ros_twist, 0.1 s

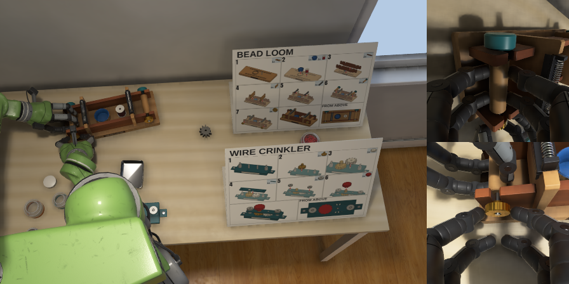R 502 -126 33, 66 2 -75, -16 -97 -16, 28, tips 18 -22 146, 18 22 146, -18 11 143, -18 -11 143. L 576 -138 46, -12 -66 -74, -13 -73 67, 15, tips 18 16 145, 18 -15 145, -18 -15 145, -18 16 145. Base. Camera -194 -292 1469, 34 -15 -93, -40 -91 0

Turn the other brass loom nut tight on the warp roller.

right_twist: {linear: {x: 0.005, y: -0.016, z: 0.005}, angular: {x: -1.77, y: 0.26, z: -0.07}}
right_gripper: {position: 0.023}
right_thumb: {thumb_x: 0.000, thumb_y: 0.041, thumb_z: 0.010}
right_index: {index_x: 0.000, index_y: -0.016, index_z: 0.010}
right_middle: {middle_x: 0.000, middle_y: 0.026, middle_z: 0.030}
right_ring: {ring_x: 0.000, ring_y: -0.036, ring_z: 0.030}
left_twist: {linear: {x: 0.000, y: 0.000, z: 0.000}, angular: {x: 0.61, y: -0.13, z: 0.01}}
left_gripper: {position: 0.001}
left_thumb: {thumb_x: 0.000, thumb_y: 0.000, thumb_z: 0.000}
left_index: {index_x: 0.000, index_y: 0.000, index_z: 0.000}
left_middle: {middle_x: 0.000, middle_y: 0.000, middle_z: 0.000}
left_ring: {ring_x: 0.000, ring_y: 0.000, ring_z: 0.000}
cmd_vel: {linear: {x: 0.000, y: 0.000}, angular: {z: 0.00}}
